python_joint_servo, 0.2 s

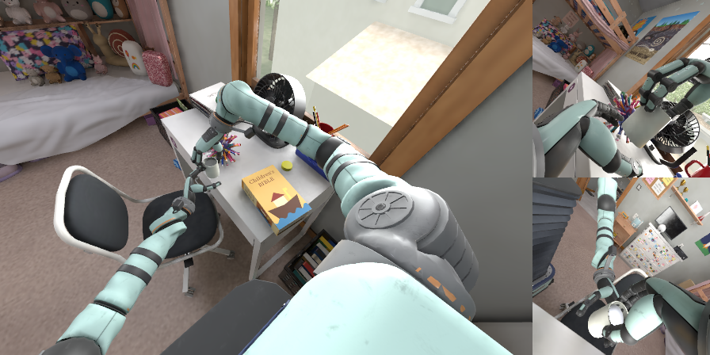R joints 47 51 -24 94 120 -98 -18, 504 -209 894, 0 0 -100, 12 99 0, 33, tips 13 15 104, 18 61 105, 3 60 105. L joints 47 1 -53 56 5 16 112, 508 -210 832, -11 -99 6, -99 11 5, 65, tips 8 -1 104, 18 -78 105, 3 -79 105. Torso joints 219. Camera 134 -54 1335, 41 -46 -79, -65 -75 10
right.servo_j([0.812, 0.897, -0.423, 1.649, 2.098, -1.719, -0.308])
right.gripper.move(0.033)
right.move_thumb(0.013, 0.015, 0.104)
right.move_index(0.018, 0.061, 0.105)
right.move_middle(0.003, 0.060, 0.105)
left.servo_j([0.815, 0.010, -0.921, 0.971, 0.083, 0.285, 1.948])
left.gripper.move(0.065)
left.move_thumb(0.008, -0.001, 0.104)
left.move_index(0.018, -0.078, 0.105)
left.move_middle(0.003, -0.079, 0.105)
torso.move(0.219)

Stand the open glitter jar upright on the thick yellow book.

right.servo_j([0.678, 1.020, -0.331, 1.788, 2.124, -1.673, -0.267])
right.gripper.move(0.018)
right.move_thumb(0.013, 0.038, 0.098)
right.move_index(0.017, 0.047, 0.101)
right.move_middle(0.003, 0.053, 0.103)
left.servo_j([0.814, 0.010, -0.921, 0.971, 0.082, 0.285, 1.947])
left.move_thumb(0.008, 0.000, 0.104)
left.move_index(0.018, -0.077, 0.105)
